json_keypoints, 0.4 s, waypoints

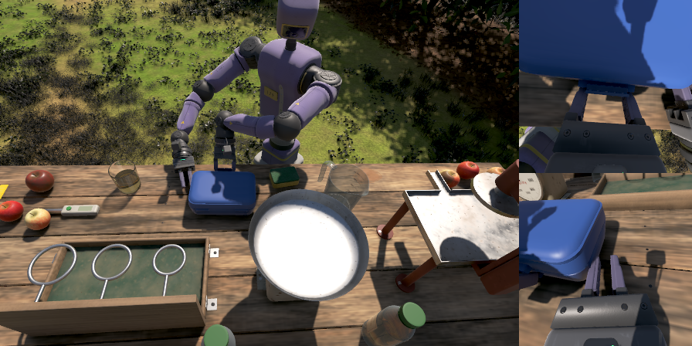R 530 -13 29, 51 81 -27, 85 -53 1, 15. L 415 48 39, 42 39 -82, 68 -73 0, 47. Camera 827 511 765, -52 -39 -76, -66 75 6
{"right": {"points": [468.0, -110.9, 61.5, 514.9, -4.1, 28.5, 544.6, -22.8, 28.8]}, "left": {"points": [364.2, 1.3, 137.2, 437.9, 23.2, 39.1, 392.1, 72.7, 38.9]}}

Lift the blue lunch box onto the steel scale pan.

{"right": {"points": [468.6, -110.7, 61.0, 512.8, -2.6, 28.2, 543.5, -21.1, 28.4]}, "left": {"points": [366.2, -0.3, 137.6, 436.2, 25.7, 39.3, 397.0, 67.8, 39.3]}}
